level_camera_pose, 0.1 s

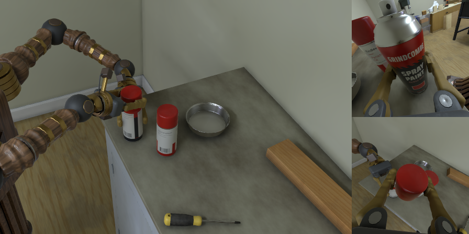R -96 850 961, 57 42 70, 78 -1 -63, 59. L -104 992 1016, 19 22 -96, -98 0 -19, 64. Camera 1071, 3 69 72, 100 -4 0
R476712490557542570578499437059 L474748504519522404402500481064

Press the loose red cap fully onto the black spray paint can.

R474711503549542576584500446056 L474748504519522404402500481052
